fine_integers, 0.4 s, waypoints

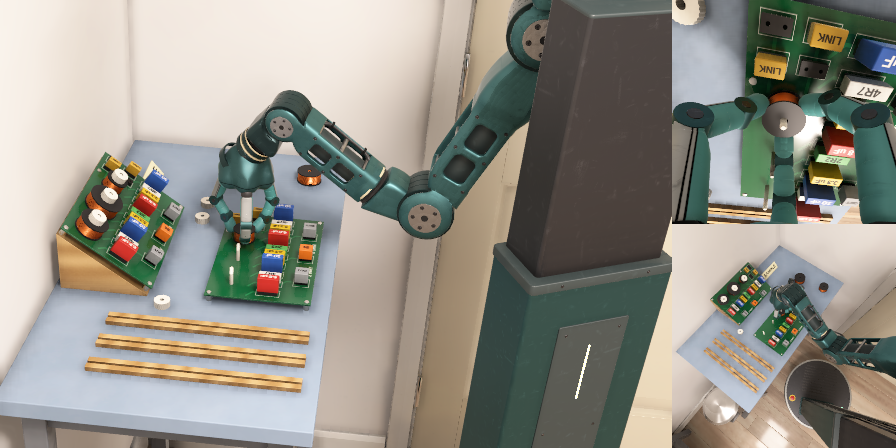R 318 366 35, 0 1 -100, -70 -71 0, 31, tips 0 -24 151, 20 12 151, -21 12 151. Base. Camera -1089 795 949, 79 -33 -52, -35 -93 7
31775,36610,3516,-29021,11902,23,3076,0,-2355,15140,2039,1177,15092,-2074,1197,15105,0,0,0

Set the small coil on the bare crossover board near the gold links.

31775,36610,3516,-29014,11899,23,4005,0,-2914,15174,2402,1371,15141,-2433,1389,15151,22,-1,9
